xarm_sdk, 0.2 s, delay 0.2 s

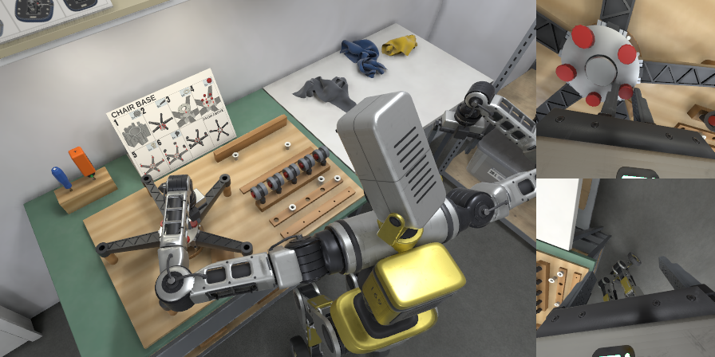R 300 -380 257, 0 0 -100, -57 -82 0, 110. L 366 467 116, 0 0 -100, 42 -91 0, 24. Base. Camera -231 401 1124, 55 -18 -81, -31 -95 -1
right.set_servo_cartesian([299.9, -380.0, 257.5, -180.0, 0.1, -35.0])
right.set_gripper_position(850)
left.set_servo_cartesian([366.4, 467.4, 115.9, -179.9, 0.0, 25.0])
left.set_gripper_position(183)
base.move(0.0, 0.0, 0.0)

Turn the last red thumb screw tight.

right.set_servo_cartesian([300.2, -380.1, 257.4, -180.0, 0.1, -35.0])
left.set_servo_cartesian([367.3, 467.2, 116.0, -179.9, 0.0, -30.4])
left.set_gripper_position(0)
